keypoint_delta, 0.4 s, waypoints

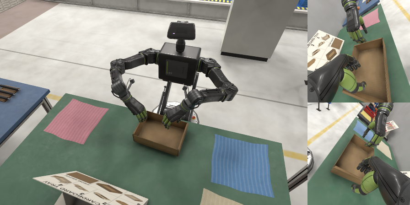R -105 896 730, -3 100 2, 88 3 -47, 50, tips 15 14 125, 21 79 125, 4 80 125, -12 80 122, -27 82 109. L 89 880 666, 2 100 1, 98 -2 19, 49, tips 15 -15 124, 21 -79 125, 4 -79 125, -13 -81 122, -28 -82 109. Base. Camera 1014, -1 73 68, 100 2 0

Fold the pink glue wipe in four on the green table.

R501498508514501511488500489t500501499i500500500m500500500r500500500l500500500 L506501505501500514500500488t500500500i500500500m500500500r500500500l500500500
